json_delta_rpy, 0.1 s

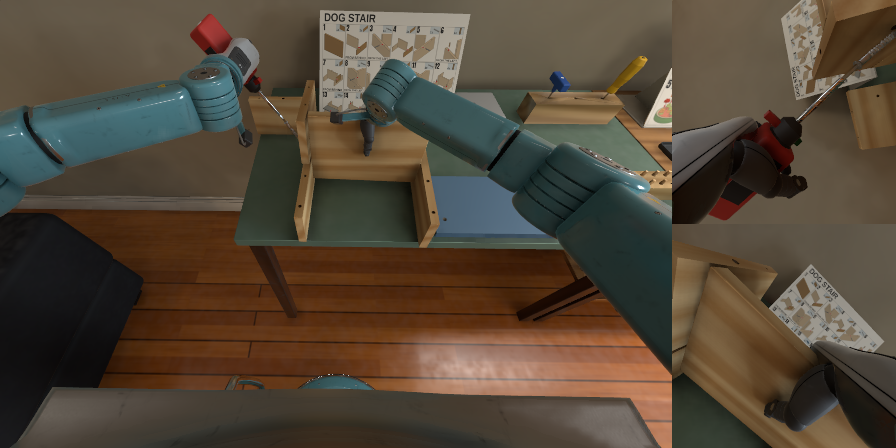R 654 -65 935, 2 0 -100, 100 -3 2, 11, tips 16 24 124, 21 49 125, 5 50 125. L 694 227 1091, 68 60 -42, -73 58 -35, 0, tips 20 -24 126, 20 -37 102, 5 -34 91. Base. Camera 132 1 1366, 56 1 -83, 2 -100 0

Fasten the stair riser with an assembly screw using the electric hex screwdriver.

{"right": {"grip": 0.00}, "left": {"position": {"x": -1.2, "y": 4.7, "z": -7.4}, "rotation": {"roll": -2.2, "pitch": 1.6, "yaw": 1.6}}}
